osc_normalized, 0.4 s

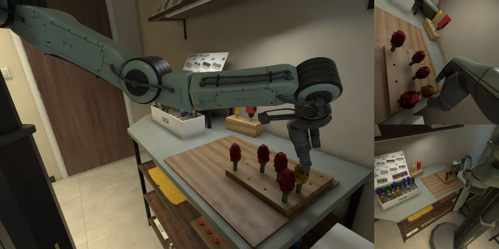R 164 -731 144, -1 -20 -98, 100 -5 0, 32, tips 20 21 149, 20 91 150, 8 53 89, -13 48 79. Base. Camera -368 -574 446, 89 27 -35, 27 -96 -8

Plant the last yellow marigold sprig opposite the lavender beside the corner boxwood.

[0.001, 0.002, -0.187, -0.013, -0.001, 0.015, 0.62, 0.001, 0.011, 0.000, 0.001, -0.041, 0.000, 0.000, 0.000, 0.000, 0.000, 0.000, 0.000, 0.000, 0.000, 0.000]
